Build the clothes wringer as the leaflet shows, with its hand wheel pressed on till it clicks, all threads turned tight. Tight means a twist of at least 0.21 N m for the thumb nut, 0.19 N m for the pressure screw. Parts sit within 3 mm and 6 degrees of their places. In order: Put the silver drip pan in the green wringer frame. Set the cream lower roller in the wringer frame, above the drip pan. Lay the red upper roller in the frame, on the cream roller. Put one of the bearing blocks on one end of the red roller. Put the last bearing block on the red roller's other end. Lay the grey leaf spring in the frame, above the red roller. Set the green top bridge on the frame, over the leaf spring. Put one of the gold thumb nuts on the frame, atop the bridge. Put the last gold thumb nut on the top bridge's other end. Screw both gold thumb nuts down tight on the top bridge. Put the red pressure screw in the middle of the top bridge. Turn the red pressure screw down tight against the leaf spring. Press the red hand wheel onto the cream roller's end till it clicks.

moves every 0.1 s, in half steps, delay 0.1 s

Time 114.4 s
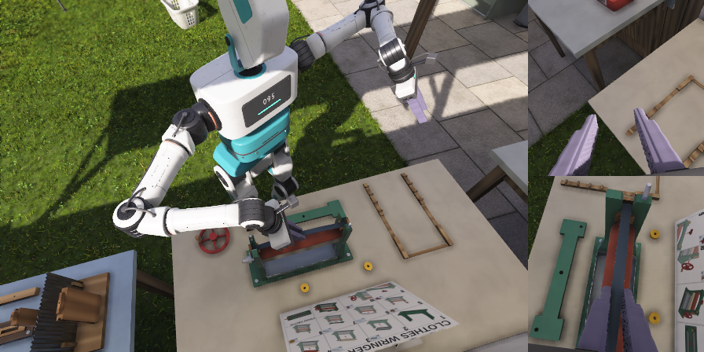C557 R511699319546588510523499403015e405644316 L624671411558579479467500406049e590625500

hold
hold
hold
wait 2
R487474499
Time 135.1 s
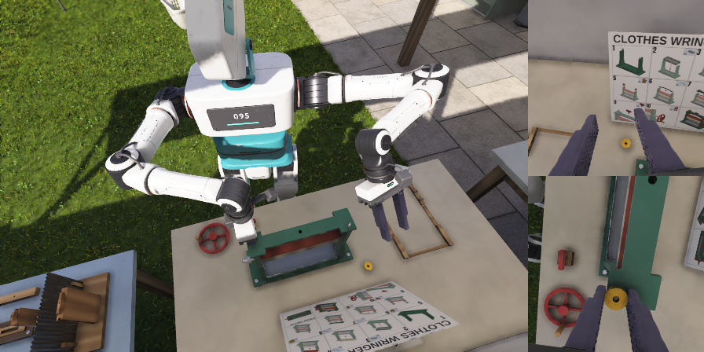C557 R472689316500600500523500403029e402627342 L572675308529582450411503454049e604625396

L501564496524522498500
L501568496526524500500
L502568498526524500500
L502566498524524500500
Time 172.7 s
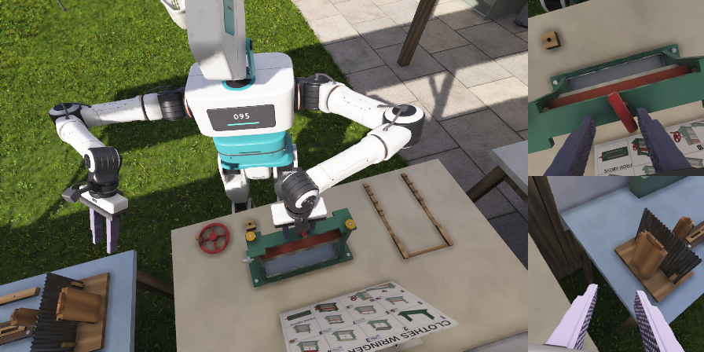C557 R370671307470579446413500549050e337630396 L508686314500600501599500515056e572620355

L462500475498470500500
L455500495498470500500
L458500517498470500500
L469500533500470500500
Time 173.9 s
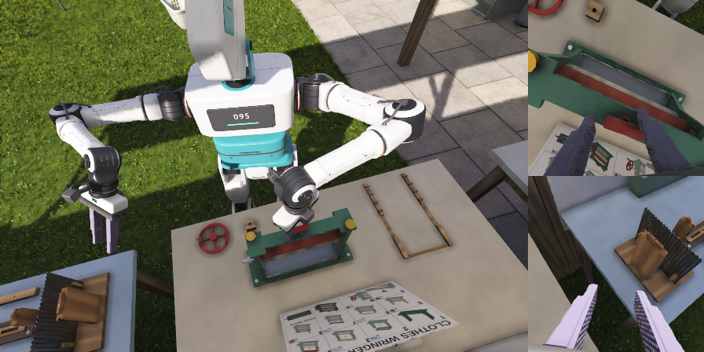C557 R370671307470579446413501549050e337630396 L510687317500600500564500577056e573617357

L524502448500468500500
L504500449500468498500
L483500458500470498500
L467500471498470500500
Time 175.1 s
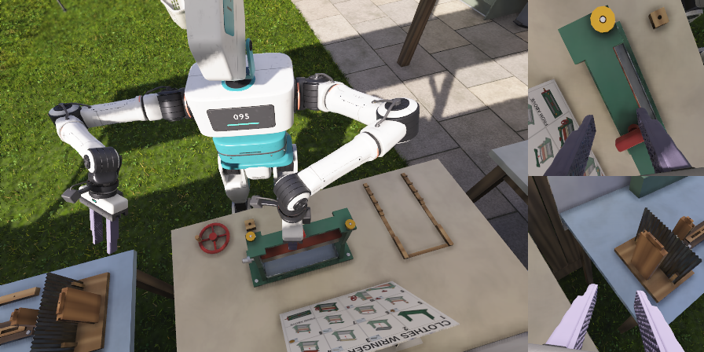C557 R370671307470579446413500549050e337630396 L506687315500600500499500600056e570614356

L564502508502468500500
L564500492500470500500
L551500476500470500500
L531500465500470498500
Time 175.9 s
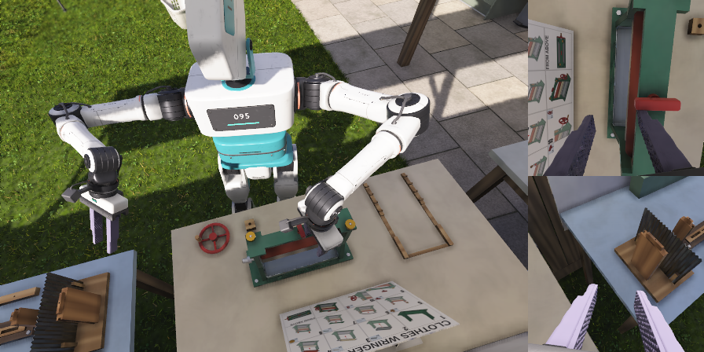C557 R370671307470579446413500549050e337630396 L519687307500600501455499590056e575615359

L455500497498470500500
L460500516500468500500
L475500536500470500500
L489500548500470500500
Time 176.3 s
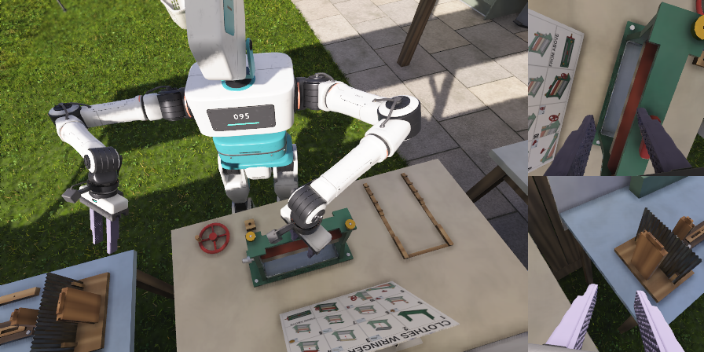C557 R370671307470579446413500549050e337630396 L510687309501600500434500575056e568613356

L510500555500468500500
L529500556500468500500
L544500548502470500500e547492539
L541500532502472502500
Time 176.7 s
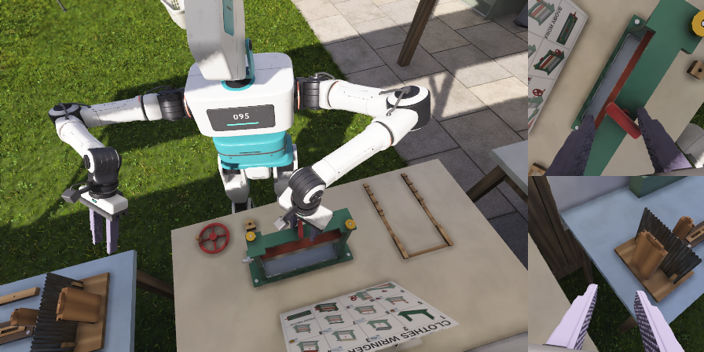C557 R370671307470579446413500549050e337630396 L514687319501600499420501560056e574611360

L499502504502482500500
L455502483
L455500483
hold
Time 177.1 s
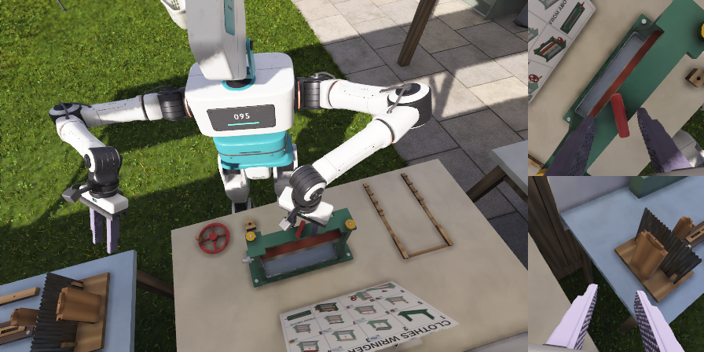C557 R370671307470579446413500549050e337630396 L511688319501600500414501551056e574610361

hold
hold
hold
hold
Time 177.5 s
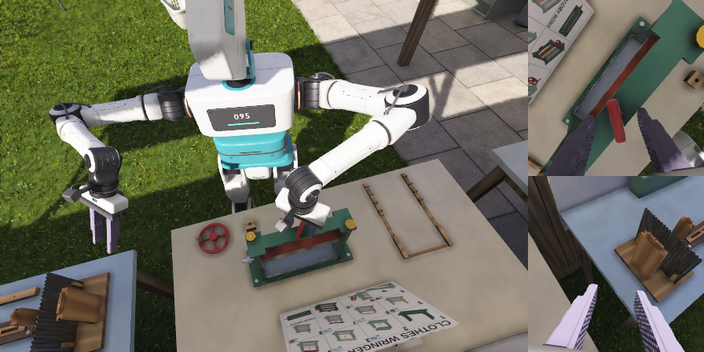C557 R370671307470579446413500549050e337630396 L511687319501600500414501551056e572610360

L500500500500500500460
L500500500500500500460
L500500500500500500460
hold
L500500500500500500460
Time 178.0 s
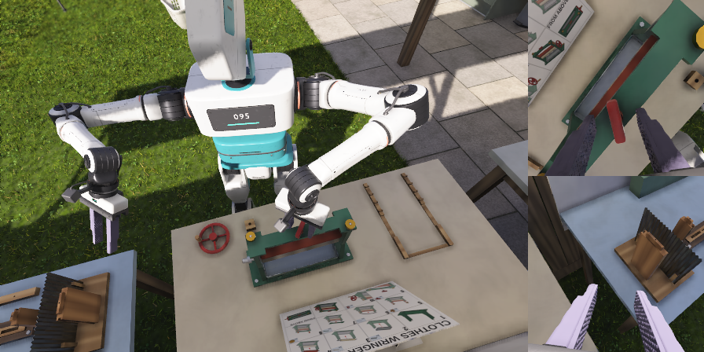C557 R370671307470579446413500549050e337630396 L511687319501600500414501551033e572610360

L500500500500500500478
hold
hold
hold
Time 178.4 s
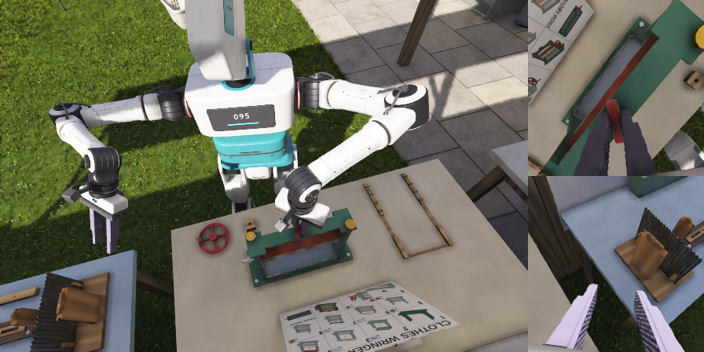C557 R370671307470579446413500549050e337630396 L511687319501600500414500551013e572610360

hold
L502500500500518500500
L502500500500550500500
L502500500500572500500
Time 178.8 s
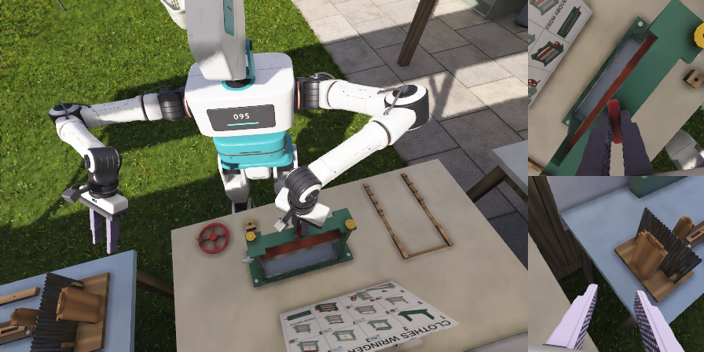C557 R370671307470579446413500549050e337630396 L511687319501600500420500559013e573611359

L500500500500578500500e504510497
L500500500500562500500
L500500500500532500500
hold
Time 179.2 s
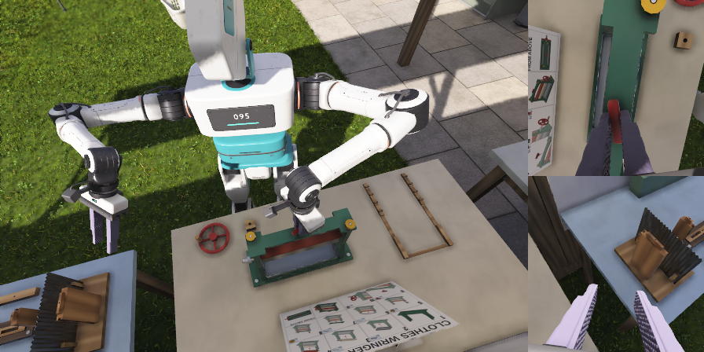C557 R370671307470579446413500549050e337630396 L511687319501600500456500590013e573613359

hold
L500500500500506500500
L500500500500510500500
L500500500500512500500
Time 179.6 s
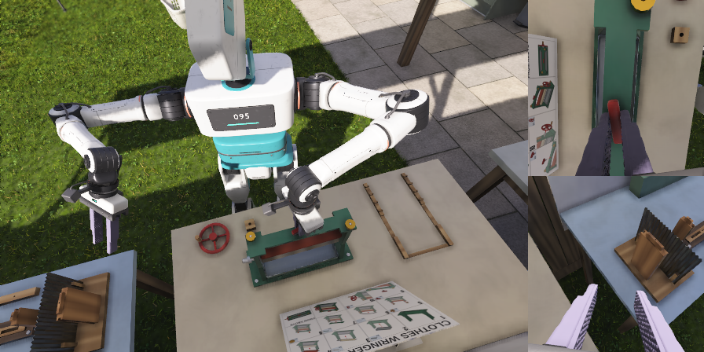C557 R370671307470579446413500549050e337630396 L511687319501600500459500591013e573613359

L500500500500514500500
L500500500500514500500
L500500500500514500500
L500500500500510500500
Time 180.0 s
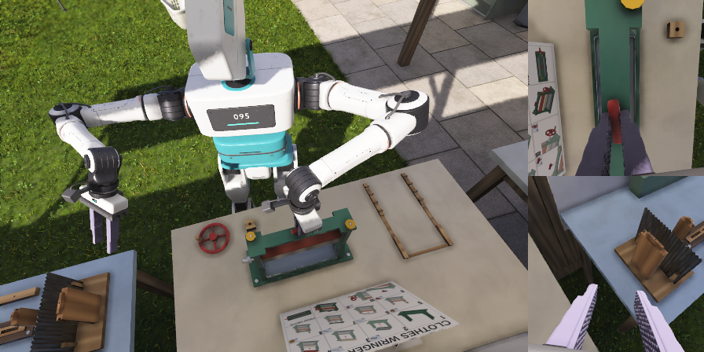C557 R370671307470579446413500549050e337630396 L511687319501600500466500594013e574613359

L500500500500508500500
hold
L500500500500506500500
L500500500500506500500
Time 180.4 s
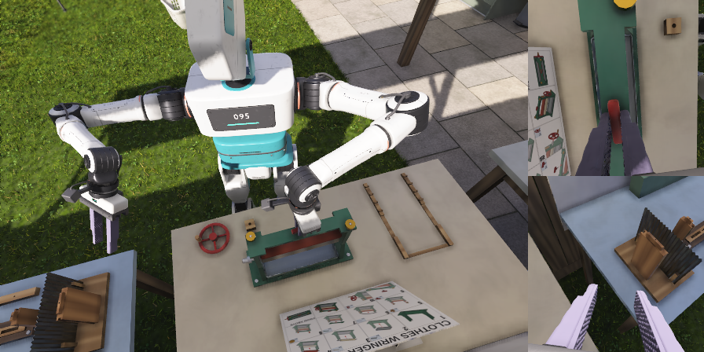C557 R370671307470579446413500549050e337630396 L511687319501600500471500596013e574614359

L500500500500506500500
L500500500500506500500
L500500500500506500500
L500500500500506500500
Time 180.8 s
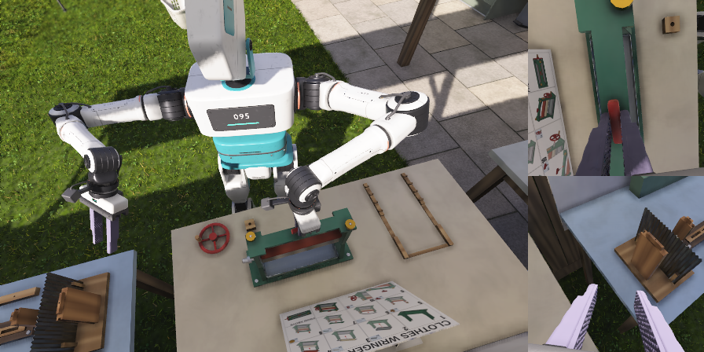C557 R370671307470579446413500549050e337630396 L511687319501600500474500596013e574614359

L500500500500508500500
hold
L500500500500506500500
L500500500500510500500
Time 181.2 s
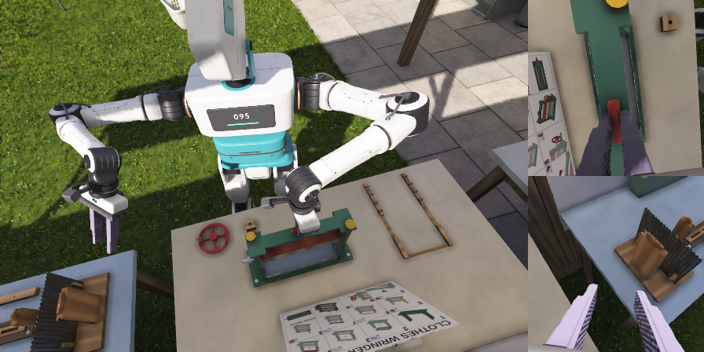C557 R370671307470579446413500549050e337630396 L511687319501600500477500597013e574614359

L500500500500514500500
L500500500500500500500
hold
hold
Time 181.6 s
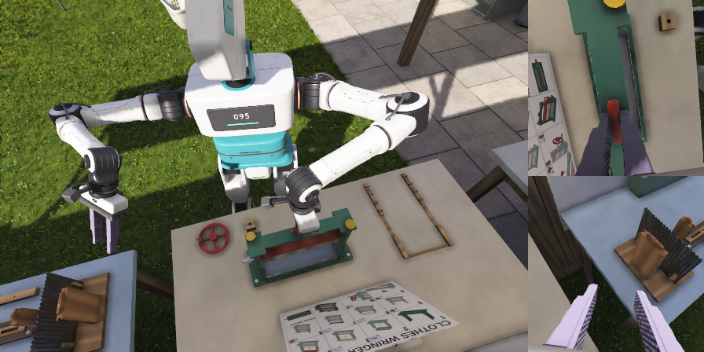C557 R370671307470579446413500549050e337630396 L511687319501600500478500597013e574614359

hold
hold
L500500500500502500500
L500500500500504500500
hold
hold
L500500500500504500517
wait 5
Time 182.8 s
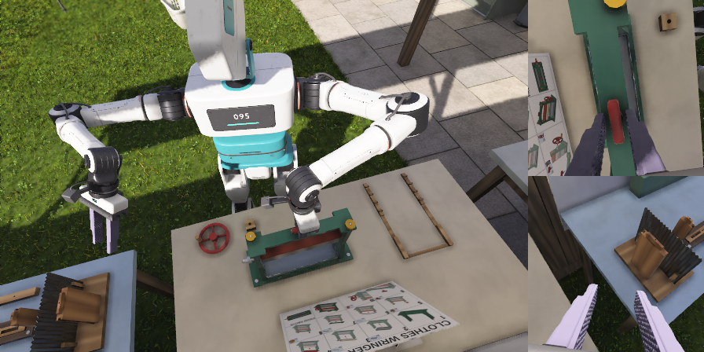C557 R370671307470579446413500549050e337630396 L511687319501600500479500598030e574614359

L500500500500502500500
hold
hold
R518520513504494499500 L500474500500498500500
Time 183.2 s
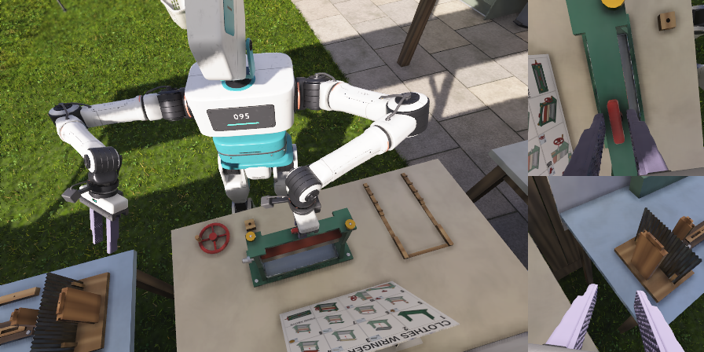C557 R370671307470579446413500549050e337630396 L511687319501600500480500598030e574614358

R536542527510488500500 L502450500498494498504
R550558537514482500500 L512446496491484495500
R561568541516478500500 L527456494487472494507
R564572547516478500500 L543470491485468494500
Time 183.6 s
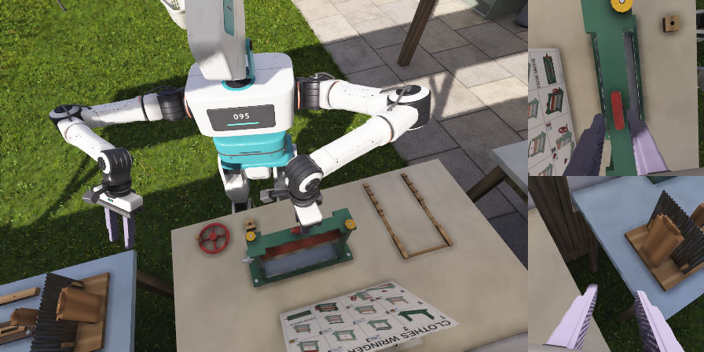C557 R380683314477584450407496538050e337632395 L513677318504600495468506595031e575610362

R566572547516478500500 L555482490485468494508
R566572545516476498500 L559488489483468496500e532490536
R564572545516476498500 L559488489483468496503
R565572539516474498500e515500465 L557488491483468496500
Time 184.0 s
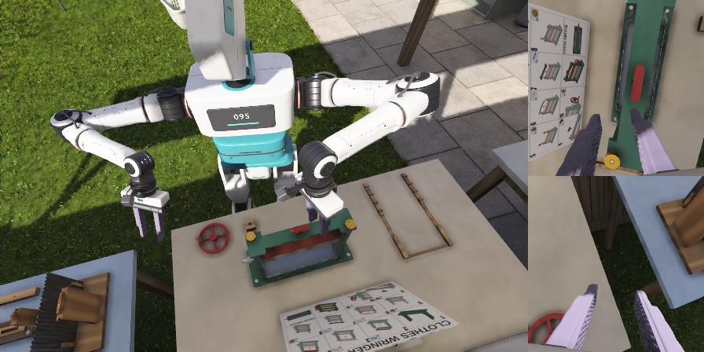C557 R394699324485589457402493520050e339633390 L526674316509598484447519583042e582608369

R567574530516474498500e519498455 L559488491483470496504
R567576528514474496500 L559488489482470499500
R567576530514474496500 L559488489482470499500
R564574537514476496500 L557488489482470499500
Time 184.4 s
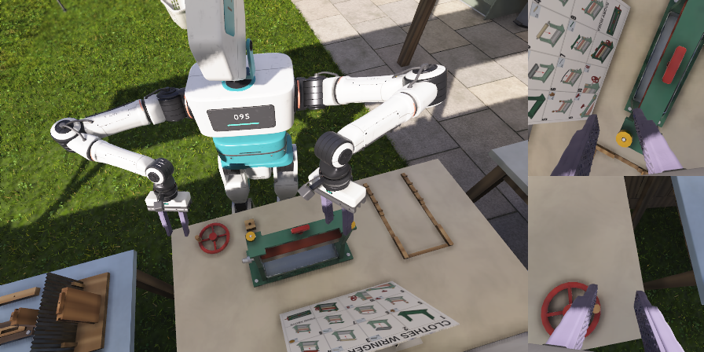C557 R407713330493593464400494503050e342634382 L537671314514596475431528567046e587609375

R563574541511476494500 L557488489480470501504
R560572545509476495500e524526460 L559488491480470501500
R554570546509476495500e523528464 L559488491480470501500
R536562537507482495500 L559488489478470503500
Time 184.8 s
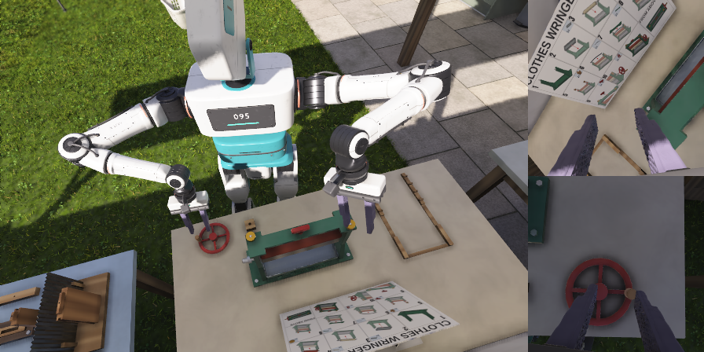C557 R420729339502596471401497484050e348639372 L550669312521591465418536545050e594612382

R516550524505488495500 L559488489479472505500
R505526509504494497500 L557488491479472505500
L557490491479472505500
R500500500 L557498491477472506500
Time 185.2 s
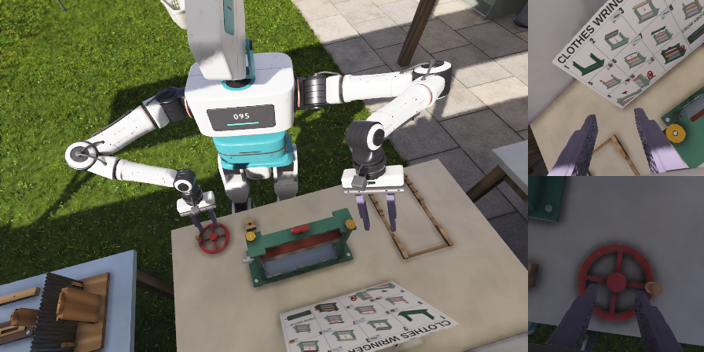C557 R424738344506597475403500476050e351645369 L564666309526585454409537517050e601619391

L553508492477474506500
L536524495483480505500
L516532496488488504500e508516515
R500500500 L504522497
